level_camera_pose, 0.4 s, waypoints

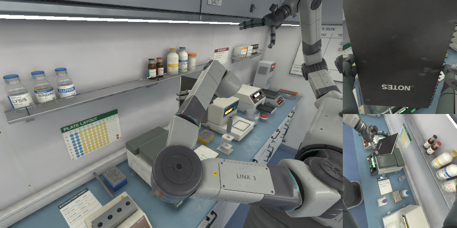R 393 51 897, -76 64 -10, -43 -38 82, 126, tips 0 -101 126, 12 102 129, -12 102 129. L 114 314 740, -36 57 74, 93 27 24, 126, tips 0 86 139, 12 -84 141, -12 -84 141. Camera 811, 1 47 88, 100 -1 0
R598513474424564490457462582126t500500500i500500500m500500500 L529579435464557574593527524126t500500500i500500500m500500500

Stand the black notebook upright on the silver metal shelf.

Rt500499499 L510561437450540577587519546126t500484507i500514506m500514506
